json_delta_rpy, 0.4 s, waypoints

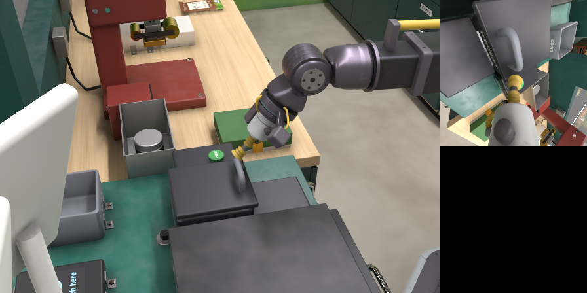R 512 -507 127, 41 -41 -82, 58 -58 58, 40. Camera 1104 -129 696, -65 -45 -61, -56 83 -3

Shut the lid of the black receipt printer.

{"arm": {"position": {"x": -23.0, "y": 23.1, "z": 67.3}, "rotation": {"roll": 0.4, "pitch": 0.3, "yaw": 0.0}}}
